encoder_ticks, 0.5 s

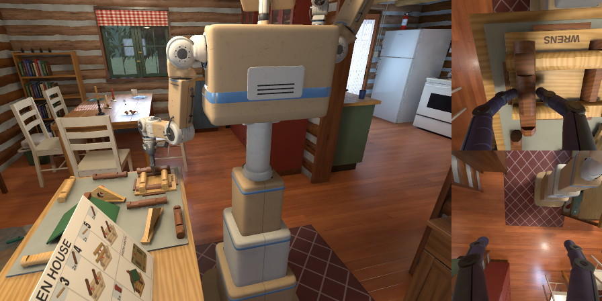R joints -3 146 20 118 -64 53 53, 284 -378 545, 0 0 -100, 0 100 0, 126, tips 0 -74 146, 0 74 147. L joints 4 2 31 85 -4 -90 -27, 301 440 55, 1 0 -100, -100 0 -1, 30, tips 0 24 145, 0 -23 146. Torso joints 748. Base. Camera -867 344 635, 89 -21 -40, -24 -97 -1
2013,3711,2274,3387,1321,2652,2653,126,0,-74,146,0,74,147,2095,2072,2404,3019,2006,1029,1736,30,0,24,145,0,-23,146,748,0,0,2048

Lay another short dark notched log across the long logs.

2014,3711,2274,3388,1321,2652,2653,126,0,-74,146,0,74,147,2093,2079,2398,3076,2003,973,1738,49,0,33,146,0,-33,146,748,0,0,2048
